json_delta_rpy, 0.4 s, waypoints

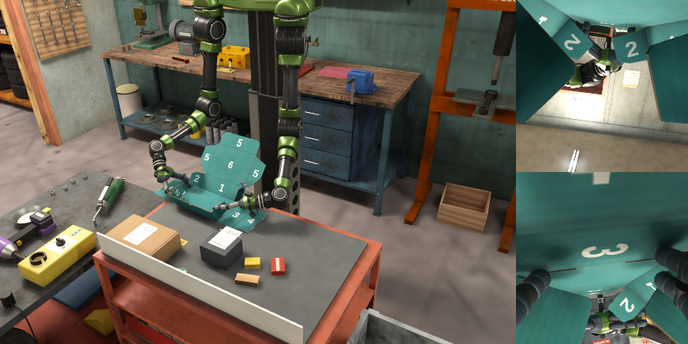R 483 -121 853, -14 75 -65, -99 -12 8, 85, tips 0 -52 146, 12 50 146, -12 51 147. L 473 144 915, 0 -99 -10, 100 0 -3, 126, tips 0 94 133, 12 -100 130, -12 -96 133. Base. Camera 1650 1180 1968, -69 -51 -52, -57 82 -4

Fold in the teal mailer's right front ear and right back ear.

{"right": {"position": {"x": -2.5, "y": -0.2, "z": -8.8}, "rotation": {"roll": -0.7, "pitch": 0.9, "yaw": 0.1}, "grip": 0.72, "thumb": {"thumb_x": 0.0, "thumb_y": -3.6, "thumb_z": 0.0}, "index": {"index_x": 0.0, "index_y": 2.8, "index_z": 1.0}, "middle": {"middle_x": 0.0, "middle_y": 0.4, "middle_z": 0.0}}, "left": {"position": {"x": 0.1, "y": 3.7, "z": -4.7}, "rotation": {"roll": 0.0, "pitch": 1.9, "yaw": 0.0}, "grip": 0.77, "thumb": {"thumb_x": 0.0, "thumb_y": -46.3, "thumb_z": 18.9}, "index": {"index_x": 0.0, "index_y": 39.7, "index_z": 20.1}, "middle": {"middle_x": 0.0, "middle_y": 37.9, "middle_z": 16.9}}, "base": {"forward": 0.0, "left": 0.1, "turn_left": 0.0}}
